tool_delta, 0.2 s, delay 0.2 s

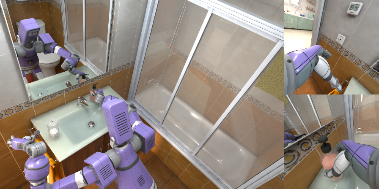R -204 1206 1234, -64 65 40, 53 0 85, 60, tips 15 10 125, 20 84 125, 3 85 125, -12 82 122. L -500 1050 622, -21 62 76, 96 0 27, 96, tips 15 12 123, 21 -106 124, 4 -106 125, -13 -107 122. Camera 2209, 14 67 73, 98 -20 0

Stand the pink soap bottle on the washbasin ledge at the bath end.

R501498489500500500485t501522497i500487499m500492499r500498500 L500500500
